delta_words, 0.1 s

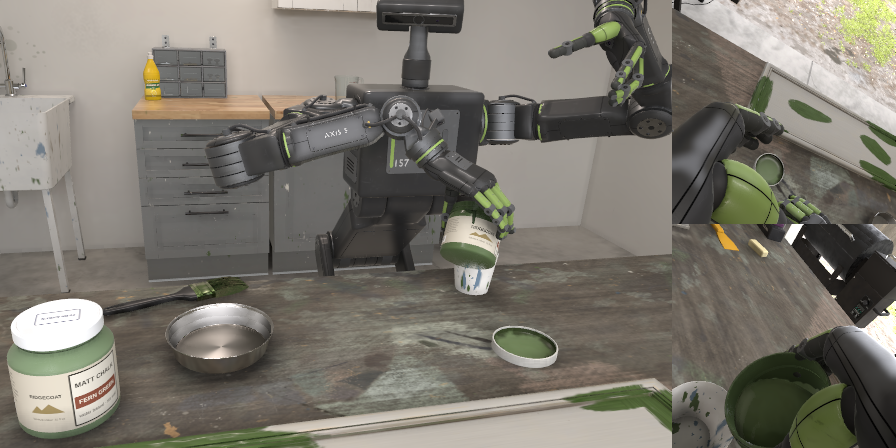R 249 310 879, 22 97 2, 82 -18 -54, 91, tips 15 -8 124, 20 102 125, 4 94 126, -12 95 121, -28 106 101. L 389 49 888, -80 47 -37, -56 -36 74, 96, tips 15 12 123, 21 -106 124, 4 -106 125, -13 -107 122, -28 -104 102. Camera 1251, 1 34 94, 100 -4 0

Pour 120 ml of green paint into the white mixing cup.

R right 1 up 1 away 4 tipnear 5 tipleft 2 close 15t500524504i500487503m500490500r500500500l500500500 L down 1
